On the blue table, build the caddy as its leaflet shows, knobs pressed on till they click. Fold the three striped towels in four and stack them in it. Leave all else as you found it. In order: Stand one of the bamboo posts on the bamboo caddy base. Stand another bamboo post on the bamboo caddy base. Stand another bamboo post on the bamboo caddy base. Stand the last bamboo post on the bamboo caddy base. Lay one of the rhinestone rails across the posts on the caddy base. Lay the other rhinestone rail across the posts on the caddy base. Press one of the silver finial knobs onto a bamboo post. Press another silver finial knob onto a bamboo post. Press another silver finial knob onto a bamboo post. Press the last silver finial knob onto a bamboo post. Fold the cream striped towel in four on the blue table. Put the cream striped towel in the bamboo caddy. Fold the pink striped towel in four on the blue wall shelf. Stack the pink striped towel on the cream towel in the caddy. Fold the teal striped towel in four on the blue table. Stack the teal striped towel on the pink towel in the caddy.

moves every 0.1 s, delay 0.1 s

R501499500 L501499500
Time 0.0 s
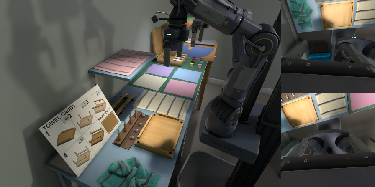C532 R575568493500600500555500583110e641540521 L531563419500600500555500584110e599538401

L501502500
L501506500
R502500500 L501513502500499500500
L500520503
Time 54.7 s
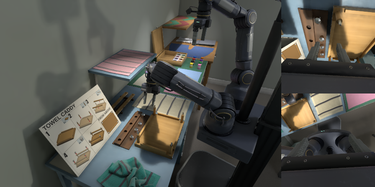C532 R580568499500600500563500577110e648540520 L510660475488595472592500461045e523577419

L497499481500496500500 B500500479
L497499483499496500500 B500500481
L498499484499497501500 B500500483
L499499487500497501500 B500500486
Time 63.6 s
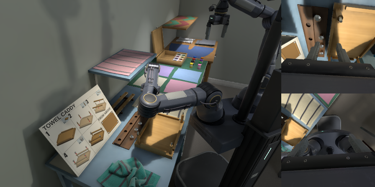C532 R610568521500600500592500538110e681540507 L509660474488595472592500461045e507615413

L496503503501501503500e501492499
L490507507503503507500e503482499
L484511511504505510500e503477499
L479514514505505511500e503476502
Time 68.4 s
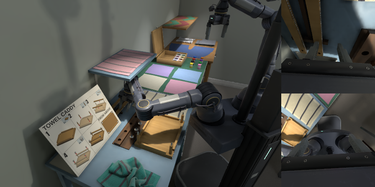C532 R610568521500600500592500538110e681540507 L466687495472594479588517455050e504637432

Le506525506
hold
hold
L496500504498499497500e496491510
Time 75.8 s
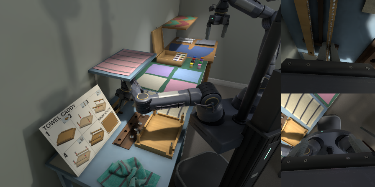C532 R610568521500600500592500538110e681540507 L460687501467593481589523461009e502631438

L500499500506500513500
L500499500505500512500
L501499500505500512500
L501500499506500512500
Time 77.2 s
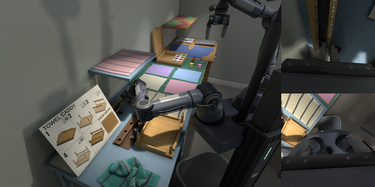C532 R610568521500600500592500538110e681540507 L459687502438578494575557468009e504634428

L501499499500500500500
hold
L501499500500500500509
L502497499
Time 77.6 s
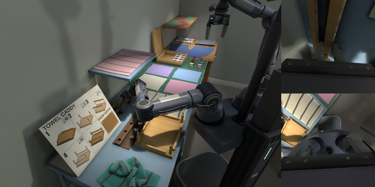C532 R610568521500600500592500538110e681540507 L459687501438578494575557467026e504634428

L503496499500500500507
L504494498e500500499
L505493498e500500499
L504493498e500499499
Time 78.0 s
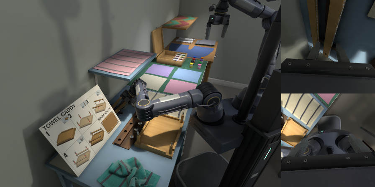C532 R610568521500600500592500538110e681540507 L460686501438578494575557467042e504634427

L503494498e500498500
Le500499500
L502499499500500500503
hold
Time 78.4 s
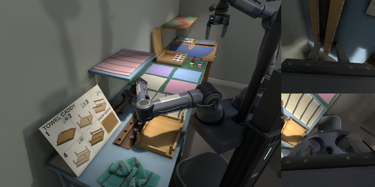C532 R610568521500600500592500538110e681540507 L461684501438578494575557467042e504633427

hold
hold
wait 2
L501499500499500499500
L500499501499501496500
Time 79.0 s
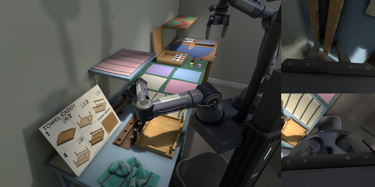C532 R610568521500600500592500538110e681541507 L461684501438578494575557467045e504633427

L500500501498501493500
L499500501496502490500
L498501501494502488500
L498501501494502486500e498499514
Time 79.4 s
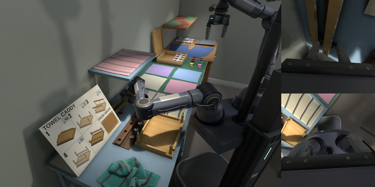C532 R610568521500600500592500538110e681541507 L461685501446584492580548464045e504632429

L499501501493502485500
L499501502493502485500
L498500502492502486500
L498500501492502486500
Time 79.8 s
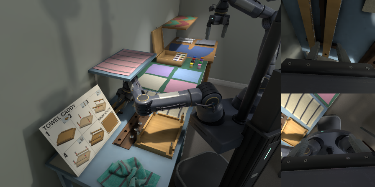C532 R610568521500600500592500538110e681540507 L459686502465592484587526458045e502630436

L499500500493502488500
L500499500494502490500
L500499500496501493500
L500499500497500496500
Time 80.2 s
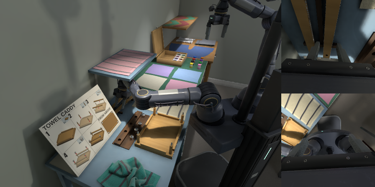C532 R610568521500600500592500538110e681540507 L458686502482595475588505454045e502628446

L501499500498500498500
L501499500
hold
hold
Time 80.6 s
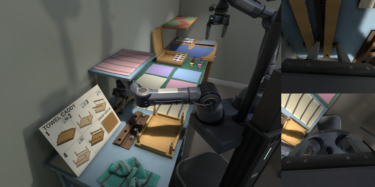C532 R610568521500600500592500538110e681540507 L458686503486595472588500453045e502628449

L501501499
L501504499e501506499
L501507499e501508500
L501509500e501506501
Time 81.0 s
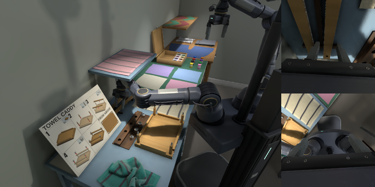C532 R610568521500600500592500538110e681540507 L458688502486595472588500453045e502629449

L501508500e501505501
L501506500
hold
hold
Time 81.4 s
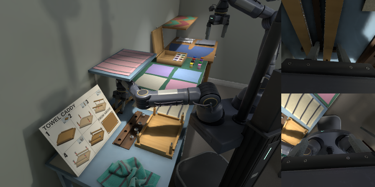C532 R610568521500600500592500538110e681540507 L458691502486595472588500453045e502631449

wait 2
L501499499500500500460
L501499499500500500460
L501499499500500500460
hold
L501499500500500500471
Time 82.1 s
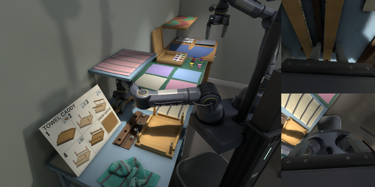C532 R610568521500600500592500538110e681540507 L458691502486595472588500453029e502632449

hold
hold
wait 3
L502495499501500502500
L503491499502500503500
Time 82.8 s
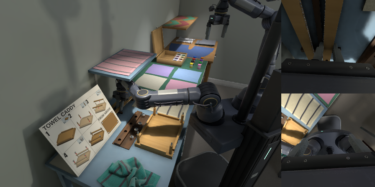C532 R610568521500600500592500538110e681540507 L458691502486595472588500453023e502632449

L506490497503500505500
L511492495503499507500
L519493490505498510500e501503469
L526494486506497513500
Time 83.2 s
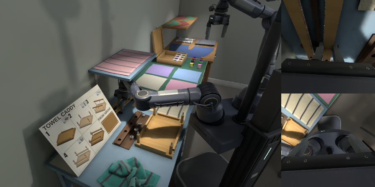C532 R610568521500600500592500538110e681540507 L460688502479595476588508454023e502630443

L530493484506497512500
L532491484505497510500
L532487482504497508500e504496473
L532484481504498506500e504487476
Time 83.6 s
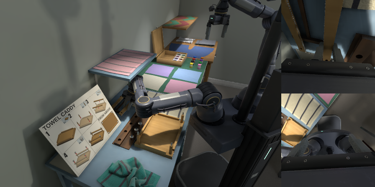C532 R610568521500600500592500538110e681540507 L472685495463591482587527459023e504630428

L531482479e504477478
L528480479501499501500e505470479
L524477476499499498500e506465481
Re501497500 L520475473498500496500e509467478
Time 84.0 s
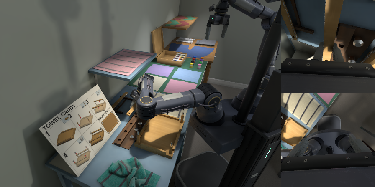C532 R610568521500600500592500538110e681541507 L485678487458589485586534462023e506621418

L517476469497500494500e513464475
L516479467497500493500e517465473
L513481465497500493500e519473470
L511487463497500493500e520486468
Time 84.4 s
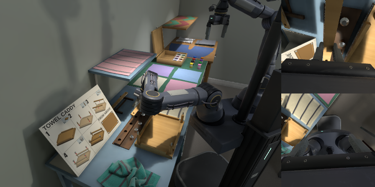C532 R610568521500600500592500538110e681540507 L492669475464592482588527461023e511606408

L509490458497500493500e523492466
L507492456496500492500e525493466
L506494456496500492500e526494468
L505495459496500493500e525495472
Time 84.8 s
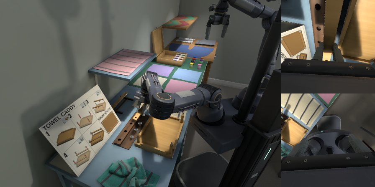C532 R610568521500600500592500538110e681540507 L496665458475594478590515460023e521602393

L505497466497500494500e521497478
L505499473498499495500e517497484
L505502479498499496500e512501488
L505503483498500497500
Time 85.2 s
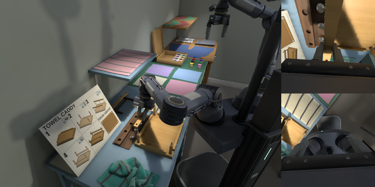C532 R610568521500600500592500538110e681540507 L498664443484595474591504460023e530600384

L504503487499500498500
L503502491499500499500
L502501496
L502500499
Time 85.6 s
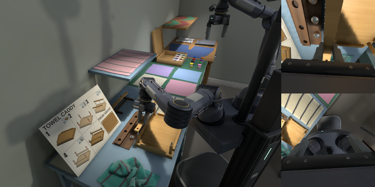C532 R610568521500600500592500538110e681540507 L500665437487595472592500460023e534601381

hold
hold
hold
L501501500
L501502500
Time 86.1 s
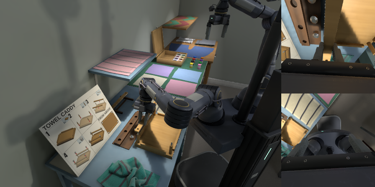C532 R610568521500600500592500538110e681540507 L500666437487595471592500460023e534601380

L501503500
L501504500
L501505500
L501504500
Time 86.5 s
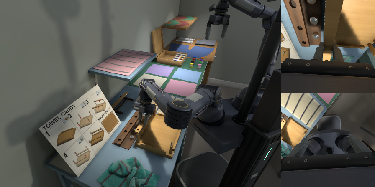C532 R610568521500600500592500538110e681540507 L500668437487595471592500460023e534601381

L501504500
L501504500
L501503500
L501501500
